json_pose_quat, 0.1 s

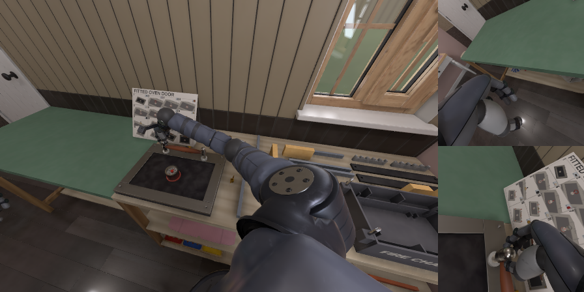R 694 -332 95, -1 0 -100, 99 -16 -1, 13, tips 10 33 123, 26 62 125, 6 59 124, -10 41 58, -21 41 53. L 738 206 154, 0 0 -100, -97 22 0, 29, tips 15 -24 125, 24 -69 125, 6 -69 126, -10 -40 66, -21 -39 60. Base. Head -51 42. Camera 102 -66 596, 47 -57 -67, -77 -63 0
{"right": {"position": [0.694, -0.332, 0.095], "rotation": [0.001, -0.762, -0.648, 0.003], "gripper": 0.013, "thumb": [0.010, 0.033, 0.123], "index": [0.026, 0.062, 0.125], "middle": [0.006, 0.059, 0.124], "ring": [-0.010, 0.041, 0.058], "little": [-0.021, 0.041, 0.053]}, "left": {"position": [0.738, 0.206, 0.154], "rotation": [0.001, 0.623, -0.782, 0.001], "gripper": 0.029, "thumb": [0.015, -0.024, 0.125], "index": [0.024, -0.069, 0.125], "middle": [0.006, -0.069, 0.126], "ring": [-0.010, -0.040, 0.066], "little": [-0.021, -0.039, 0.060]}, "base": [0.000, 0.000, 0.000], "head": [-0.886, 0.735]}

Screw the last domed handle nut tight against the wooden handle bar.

{"right": {"position": [0.696, -0.330, 0.095], "rotation": [0.001, -0.884, -0.467, 0.003], "gripper": 0.000, "thumb": [0.022, 0.066, 0.108], "index": [0.021, 0.043, 0.117], "middle": [0.005, 0.047, 0.118], "ring": [-0.011, 0.042, 0.057], "little": [-0.021, 0.041, 0.051]}, "left": {"position": [0.738, 0.207, 0.153], "gripper": 0.030, "ring": [-0.010, -0.040, 0.065], "little": [-0.021, -0.039, 0.059]}}
